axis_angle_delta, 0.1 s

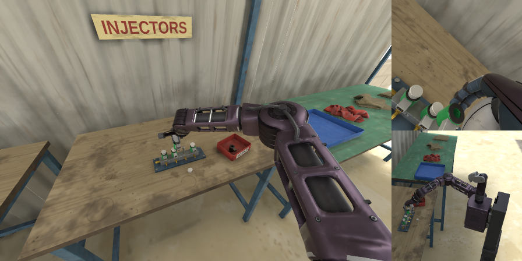R 605 21 979, -1 0 -100, 97 24 0, 36, tips 12 14 104, 20 63 105, 5 63 105, -8 35 47, -19 35 43. Base. Camera 139 -11 1390, 80 -9 -59, -11 -99 0

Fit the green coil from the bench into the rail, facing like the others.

position: 2.4 -2.5 -0.4; rotation: -0.54 -0.82 -0.18 0.2; gripper: 2.2; thumb: 0.1 1.5 -0.3; index: -0.1 -0.8 -0.2; middle: 0.0 -0.6 -0.1; ring: 0.0 0.0 0.0; little: 0.0 0.0 0.0
base: 0.0 0.0 0.0
